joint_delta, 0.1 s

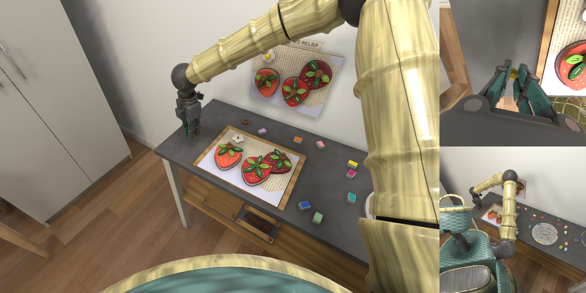R joints 121 15 47 98 120 57 -63, 740 14 74, 0 0 -100, -82 -57 0, 15. Torso joints 563. Base. Head -8 46. Camera 130 -12 612, 69 -10 -72, -14 -99 0

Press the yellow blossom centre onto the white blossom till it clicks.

R511555478524485503468485 B500500500
